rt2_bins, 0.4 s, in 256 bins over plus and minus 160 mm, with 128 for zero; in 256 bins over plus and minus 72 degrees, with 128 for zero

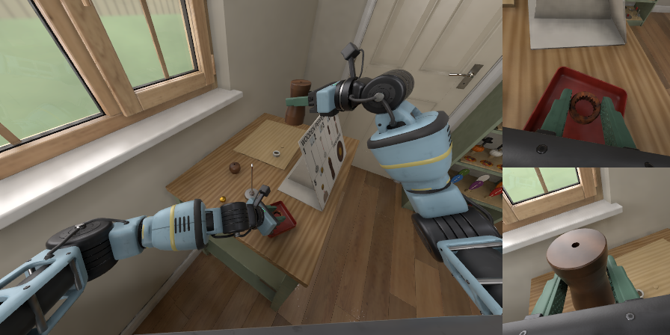R 655 -152 377, 71 62 -34, 66 -75 0, 46. L 489 -108 44, 40 -66 -63, -85 -52 0, 37. Base. Camera 183 -4 566, 72 -3 -69, -4 -100 0

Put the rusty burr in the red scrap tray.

0 128 128 128 128 128 128 171 128 128 113 128 128 128 144 128 128 128
